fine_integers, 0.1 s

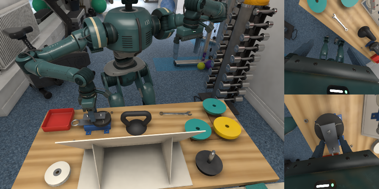R 343 -350 81, 1 0 -100, 92 -40 1, 48. L 404 103 311, 0 0 -100, 0 -100 0, 110. Base. Camera 935 -423 655, -68 38 -63, 49 87 0
34302,-34950,8092,26211,17239,135,4815,40389,10324,31129,31416,25,12,11000,0,0,0

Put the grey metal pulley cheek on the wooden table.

34300,-34949,8092,26207,17234,148,816,40388,10329,31126,31416,25,11,11000,-8,7,-3
